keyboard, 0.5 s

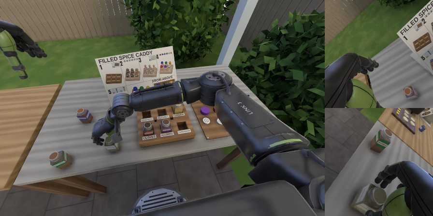R -228 501 235, 1 100 0, -99 1 -14, 53, tips 15 13 125, 23 82 126, 6 79 126, -10 41 66, -22 39 59. L -387 198 340, 0 100 0, 19 0 -98, 96, tips 15 12 123, 21 -106 124, 4 -106 125, -13 -107 122, -28 -104 102. Base. Head -11 50. Camera 572, 0 77 64, 100 0 0

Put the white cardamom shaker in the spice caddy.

R> f11 x15 thumb 0 5 0 index 0 -8 0 middle 0 -5 0
